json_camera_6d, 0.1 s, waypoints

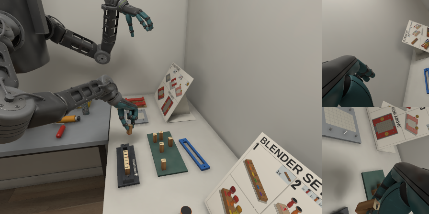R -139 87 829, 18 98 12, 66 -21 73, 6, tips 15 30 124, 16 57 126, 7 45 63, -11 43 55. L -105 -378 910, 34 86 38, -74 -1 67, 96, tips 15 12 123, 21 -106 124, 4 -106 125, -13 -107 122. Base. Camera 562, 1 -90 -44
{"right": {"position": [-0.139, 0.087, 0.829], "rotation": [-0.733, 0.052, 0.678, 0.656, -0.207, 0.726], "gripper": 0.006, "thumb": [0.015, 0.030, 0.124], "index": [0.016, 0.057, 0.126], "middle": [0.007, 0.045, 0.063], "ring": [-0.011, 0.043, 0.055]}, "left": {"position": [-0.105, -0.378, 0.910], "rotation": [-0.577, 0.513, -0.636, -0.743, -0.006, 0.669], "gripper": 0.096, "thumb": [0.015, 0.012, 0.123], "index": [0.021, -0.106, 0.124], "middle": [0.004, -0.106, 0.125], "ring": [-0.013, -0.107, 0.122]}, "base": [0.000, 0.000, 0.000]}

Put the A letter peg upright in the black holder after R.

{"right": {"position": [-0.145, 0.119, 0.781], "rotation": [-0.318, -0.071, 0.946, 0.939, -0.164, 0.303], "gripper": 0.000, "thumb": [0.016, 0.044, 0.120], "index": [0.018, 0.044, 0.121], "middle": [0.007, 0.044, 0.064], "ring": [-0.011, 0.043, 0.055]}, "left": {"position": [-0.105, -0.377, 0.911], "rotation": [-0.577, 0.511, -0.637, -0.745, -0.009, 0.667], "gripper": 0.096, "thumb": [0.015, 0.012, 0.123], "index": [0.021, -0.106, 0.124], "middle": [0.004, -0.106, 0.125], "ring": [-0.013, -0.107, 0.122]}, "base": [0.000, 0.000, 0.000]}
